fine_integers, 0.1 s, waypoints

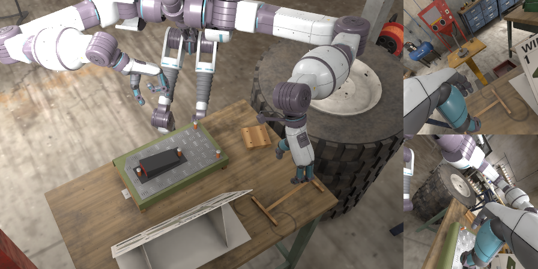R 521 20 230, 26 23 -94, -49 87 8, 45, tips 22 13 153, 21 103 154, 9 54 93. L 706 506 205, -13 -12 -98, -72 -67 17, 68, tips 22 -13 153, 33 -102 155, 9 -102 154. Base. Camera 1430 372 1255, -60 -12 -79, -19 98 0
52063,2029,23028,-6901,27328,2372,4518,2174,1330,15330,2106,10336,15445,868,5439,9268,70643,50636,20510,27337,-11864,-1029,6848,2155,-1315,15303,3343,-10216,15460,934,-10189,15405,0,0,0

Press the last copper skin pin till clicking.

52136,2057,23038,-6917,27349,2282,4530,2177,1305,15329,2103,10374,15445,866,5420,9236,70659,50600,20485,27313,-11878,-942,6868,2082,-1335,15303,3345,-10196,15459,925,-10164,15398,-3,1,-2
